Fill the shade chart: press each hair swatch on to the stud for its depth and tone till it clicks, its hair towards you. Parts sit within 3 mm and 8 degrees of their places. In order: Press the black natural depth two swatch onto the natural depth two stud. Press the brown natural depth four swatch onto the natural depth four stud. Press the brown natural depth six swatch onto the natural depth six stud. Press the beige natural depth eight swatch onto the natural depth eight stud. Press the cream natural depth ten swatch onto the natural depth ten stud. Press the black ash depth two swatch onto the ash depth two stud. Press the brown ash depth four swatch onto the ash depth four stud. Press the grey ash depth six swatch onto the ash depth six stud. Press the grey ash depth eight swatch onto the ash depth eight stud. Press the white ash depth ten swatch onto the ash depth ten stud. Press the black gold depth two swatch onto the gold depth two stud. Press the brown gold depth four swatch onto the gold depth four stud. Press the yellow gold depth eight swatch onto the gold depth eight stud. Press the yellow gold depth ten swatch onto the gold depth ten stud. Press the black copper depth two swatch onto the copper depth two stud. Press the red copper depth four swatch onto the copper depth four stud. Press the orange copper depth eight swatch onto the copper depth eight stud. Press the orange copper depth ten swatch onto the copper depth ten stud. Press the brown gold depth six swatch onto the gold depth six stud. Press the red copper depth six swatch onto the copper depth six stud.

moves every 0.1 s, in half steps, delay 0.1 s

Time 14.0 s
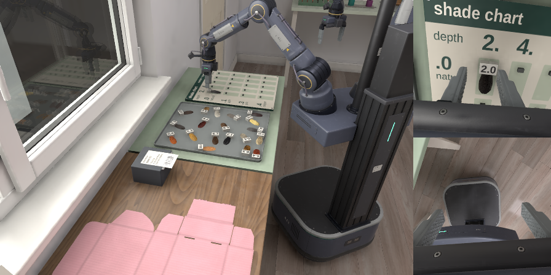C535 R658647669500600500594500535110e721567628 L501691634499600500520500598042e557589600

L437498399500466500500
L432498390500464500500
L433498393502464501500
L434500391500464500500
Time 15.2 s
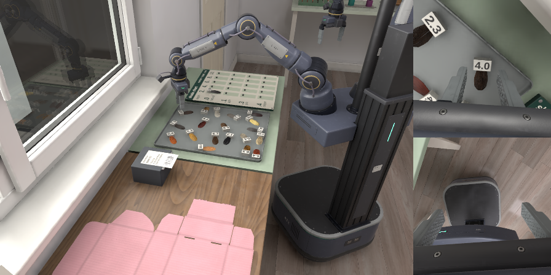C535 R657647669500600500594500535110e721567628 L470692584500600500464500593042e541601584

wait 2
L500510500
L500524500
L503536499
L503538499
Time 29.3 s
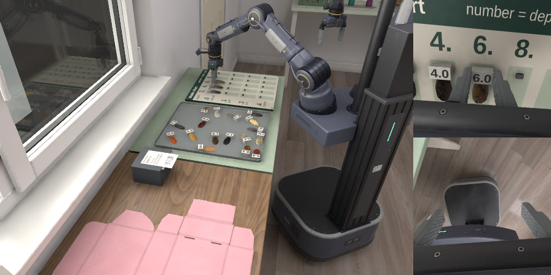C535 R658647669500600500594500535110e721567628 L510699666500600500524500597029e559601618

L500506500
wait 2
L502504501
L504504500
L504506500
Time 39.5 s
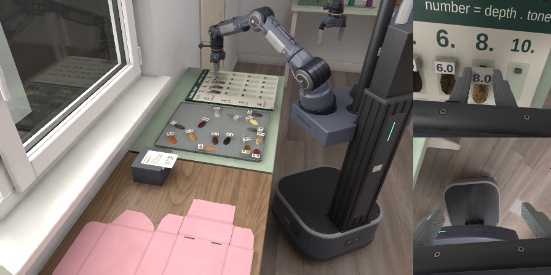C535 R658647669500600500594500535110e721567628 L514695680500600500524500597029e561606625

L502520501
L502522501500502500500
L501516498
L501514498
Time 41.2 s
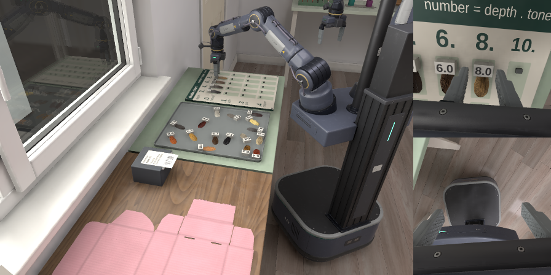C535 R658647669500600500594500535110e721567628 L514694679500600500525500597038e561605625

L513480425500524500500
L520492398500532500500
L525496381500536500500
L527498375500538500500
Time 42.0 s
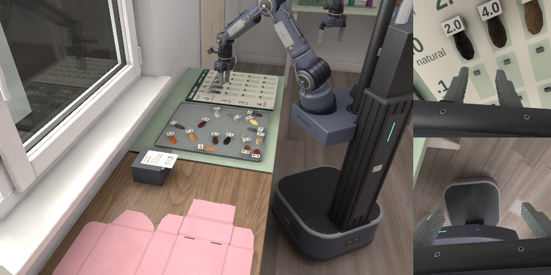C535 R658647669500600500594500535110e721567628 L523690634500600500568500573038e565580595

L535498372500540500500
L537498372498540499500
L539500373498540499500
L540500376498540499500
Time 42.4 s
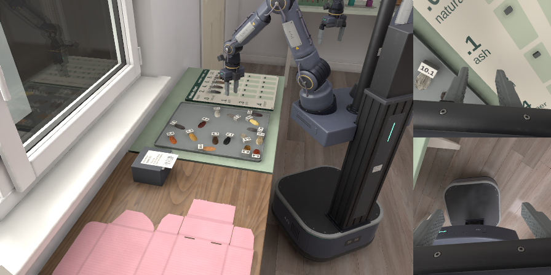C535 R658647669500600500594500535110e721567628 L531690607500600501587500549038e571573577

L542498377500540500500
L544498375500540500500
L545498378498540499500
L546498376498542499500
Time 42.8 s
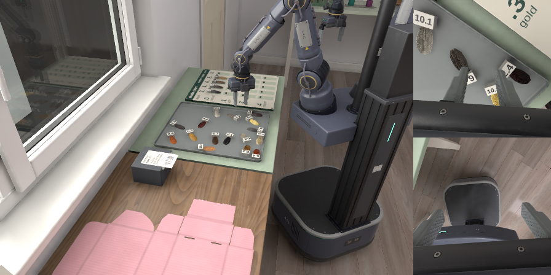C535 R658647669500600500594500535110e721567628 L540690580500600501598500521038e581568563

L546500381500540500500
L548500377500540500500
L548502381497540501500
L544506397497536501500
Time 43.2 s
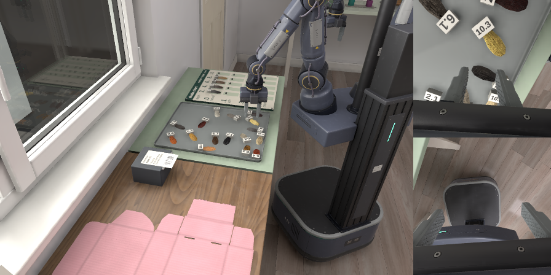C535 R658647669500600500594500535110e721567628 L550690553500600501600500491038e591566558

L535508419498528499500
L522508446498518499500
L509506473498508499500
L505502489498504499500
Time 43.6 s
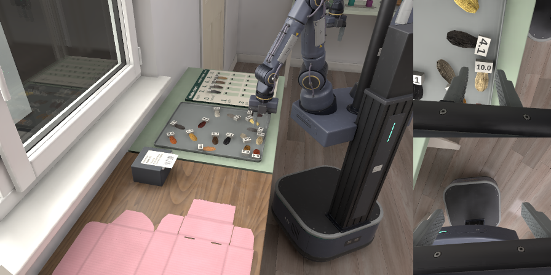C535 R658647668500600500594500535110e721567628 L557692539500600500597500474038e592566557

L502500496
hold
hold
hold
hold
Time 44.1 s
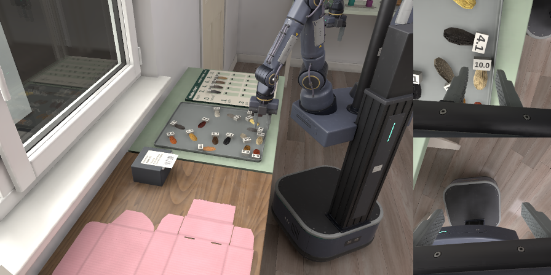C535 R658647669500600500594500535110e721567628 L557692538500600500596500473038e591566558

L500500500
hold
hold
L502500501
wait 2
L501512498502500501500
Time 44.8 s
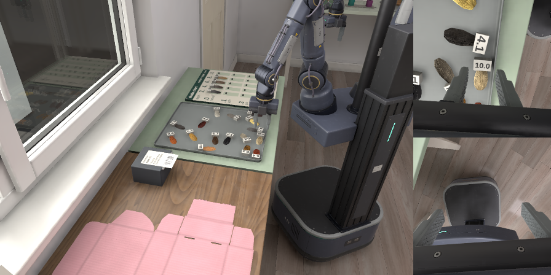C535 R658647669500600500594500535110e721567628 L557692538500600500596500473038e591566558

L501526498
L501534498
L501532498
L503522499
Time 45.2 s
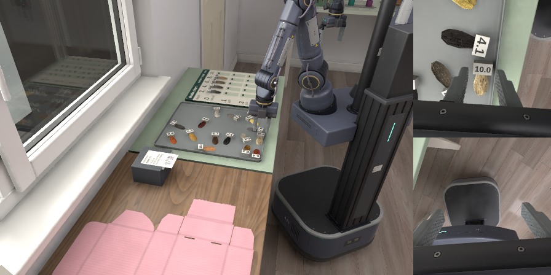C535 R658647669500600500594500535110e721567628 L557697538500600500596500473038e581568562

L500514500
L490506503
L481500505
L487500506
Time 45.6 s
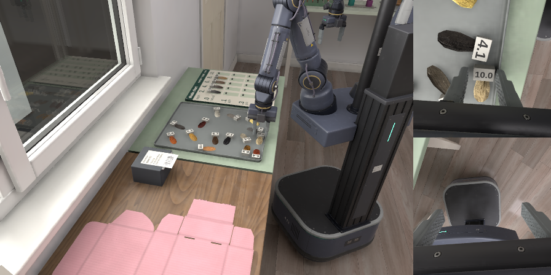C535 R658647669500600500594500535110e721567628 L556701538500600500596500473038e574571565

L496504500
L501508498
L501510498500500500484
hold
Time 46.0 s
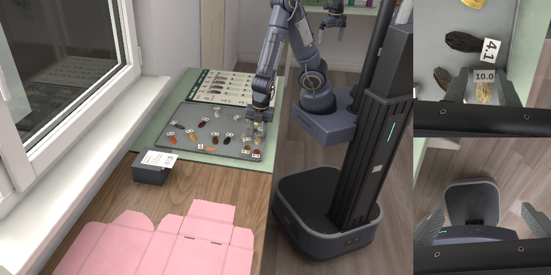C535 R658647669500600500594500535110e721567628 L554702539500600500596500473038e572572566

hold
hold
L502496501
L502484501
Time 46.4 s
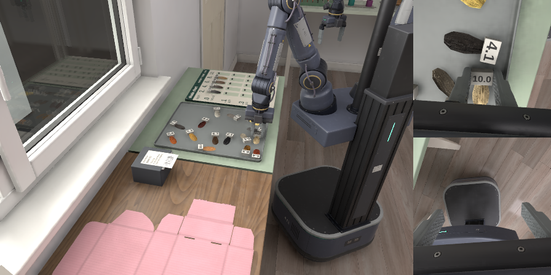C535 R658647669500600500594500535110e721567628 L554703539500600500596500473030e571573566

L502468501
L499450508500498500490
L495442517500494500500e604468447
L483456541500486500500
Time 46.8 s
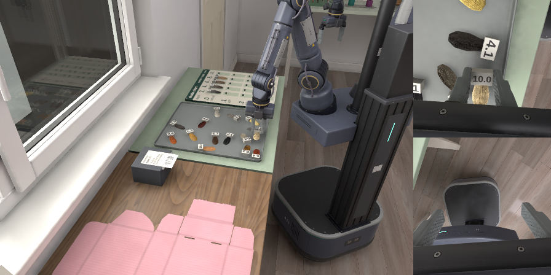C535 R657647669500600500594500535110e721567628 L554696540500600500596500473030e582568562

L470476568498476499500
L459492602500470500500
L454498619500464500500
L454498630502458501500
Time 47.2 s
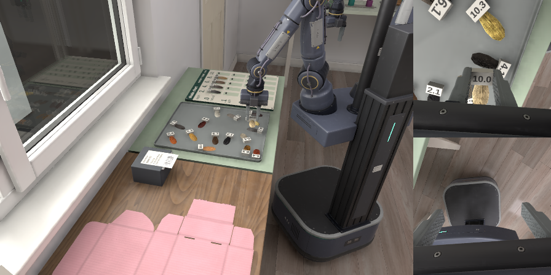C535 R658647669500600500594500535110e721567628 L548690554500600500599500488029e590566557

L457498633502458501500
L458498634502458501500
L458500634502458501500
L462500636502458501500
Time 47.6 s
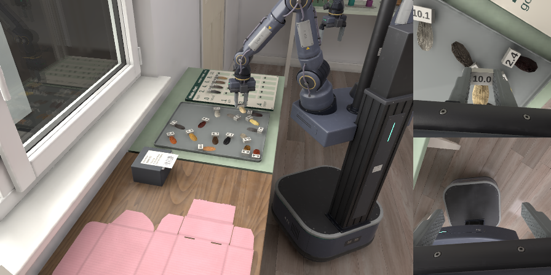C535 R658647669500600500594500535110e721567628 L537690582500600499598500518029e580569564

L465500635503460499500
L467498634502460501500
L470498632502458501500
L473498636502458501500
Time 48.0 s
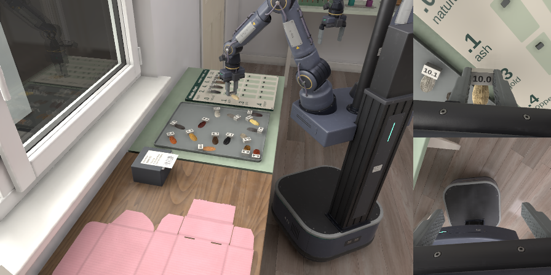C535 R657647669500600500594500535110e721567628 L529690612500600500588500547029e570573579

L474500634500460500500
L477498637500460500500
L480498634502460501500
L481498637502458501500
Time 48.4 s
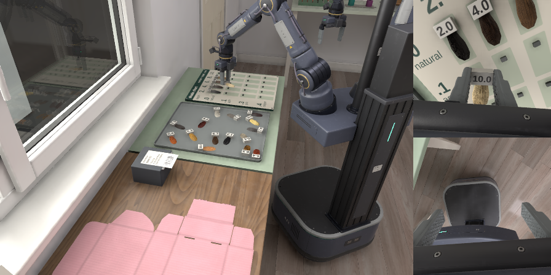C535 R657647669500600500594500535110e721567628 L523690642501600499570500572029e566582599

L484500634502460501500
L487502637502460501500
L488506635501462503500
L490516619501466503500
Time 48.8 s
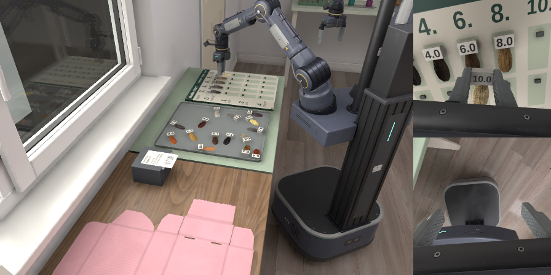C535 R658647669500600500594500535110e721567628 L520690672501600500545500589029e565595620

L493522592502472501500
L496518557502482501500
L498510527502492501500
hold
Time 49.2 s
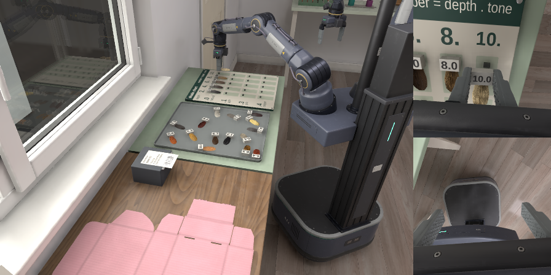C535 R658647669500600500594500535110e721567628 L518695693500600499525500597029e565614634

hold
L501498498
hold
L501500498
L501510498500502500500
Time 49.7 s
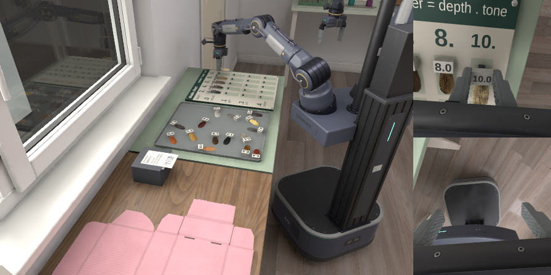C535 R658647669500600500594500535110e721567628 L518695694500600500524500597029e564616634

L501520498500504500500
L501522498
L501518498
L501516498
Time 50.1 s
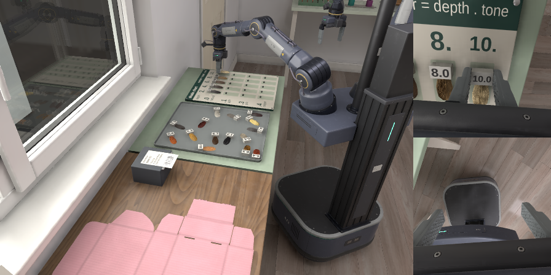C535 R658647669500600500594500535110e721567628 L518699694500600500526500597029e564618635

L501514498
L503510499
hold
hold
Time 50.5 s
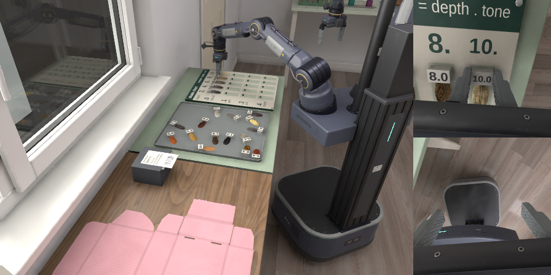C535 R658647669500600500594500535110e721567628 L517701694499600500526500597029e564619635

L503502499501500498514
L503500499501500498513
hold
L503498499
L501484498
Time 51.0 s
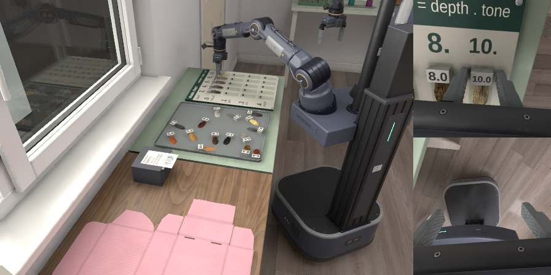C535 R658647669500600500594500535110e721567628 L518701694500600500526500597042e564619635

L502468496
L501452492500502500500
L502446479500506500500
L504460452500516500500
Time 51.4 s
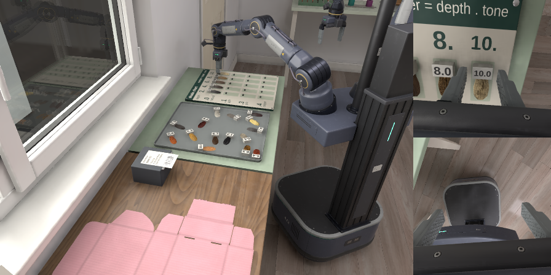C535 R658647669500600500594500535110e721567628 L518696694500600500526500596042e564616634

L506480422500524500500
L505492392500532500500
L507496371500540500500
L507498360498544499500
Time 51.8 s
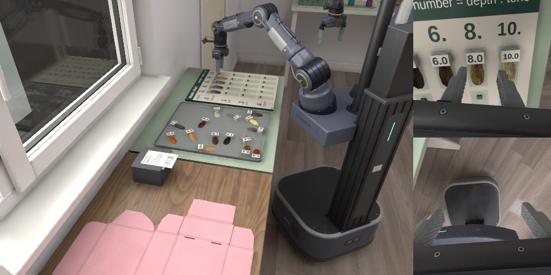C535 R658647669500600500594500535110e721567628 L518690678500600501542499591042e565599623

L508498359498544499500
L507498360498542499500
L507498365500542500500
L509498361500544500500
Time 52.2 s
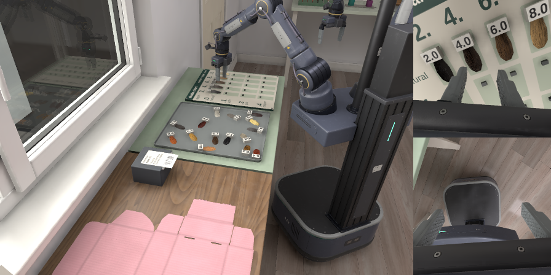C535 R658647669500600500594500535110e721567628 L519690649500600500569500572042e564585603

L507498360498544499500
L507500360498542499500
L507500365498542499500
L506498364500542500500
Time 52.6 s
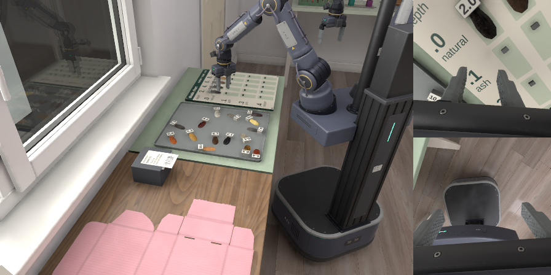C535 R658647669500600500594500535110e721567628 L521690618500600501589500546042e566577584

L506498362500544500500
L508498363498544499500
L507498365497542501500
L507498360499544502500
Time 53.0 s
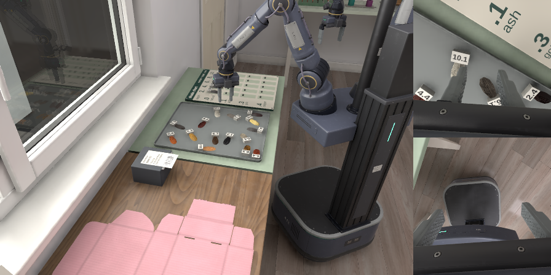C535 R658647669500600500594500535110e721567628 L522690589500600501599500516042e570573570

L506498362500544500500
L506500362500544500500
L506502369500542500500
L505506386498536499500
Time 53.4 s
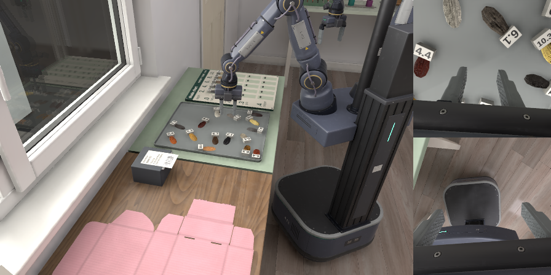C535 R658647669500600500594500535110e721567628 L523690559500600501599500483042e573572564

L504510405497530501500
L503506441499520502500
L503504471500510500500
L502500490
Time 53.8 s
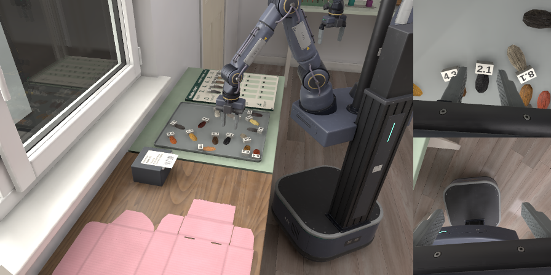C535 R657647668500600500594500535110e721567628 L524692539500600501593500463042e570574561

hold
hold
hold
L503512499500502500500
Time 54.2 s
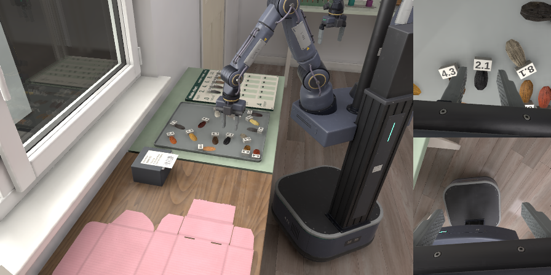C535 R658647669500600500594500535110e721567628 L524692538500600500592500461042e569574561

L503528499
L503538499
L503538499
L503532499
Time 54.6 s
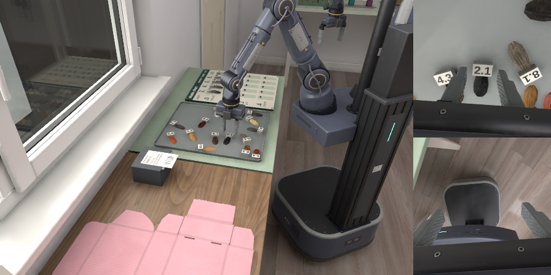C535 R657647669500600500594500535110e721567628 L524699538500600500592500461042e566577561

L502522501499500502480
L502510501
hold
hold
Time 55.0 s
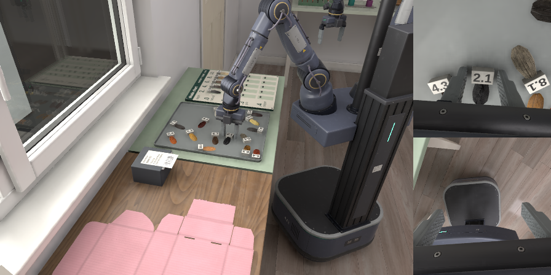C535 R657647669500600500594500535110e721567628 L524703538500600500592500460035e562579560

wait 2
L501496498
L501484498500500500490
L502468501
L503448508500496500500
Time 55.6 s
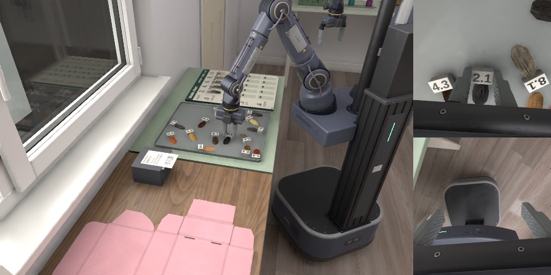C535 R657647669500600500594500535110e721567628 L524702537500600500592500460029e563579560

L503438519500490500500
L502454544500476500500
L502478574500462500500
L503492605500446500500
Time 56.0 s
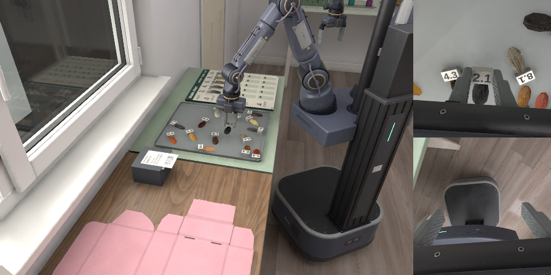C535 R658647668500600500594500535110e721567628 L524691542500600500595500469029e572573562

L503498624500434500500
L504500633500428500500
L503498631502430501500
L503498635502428501500
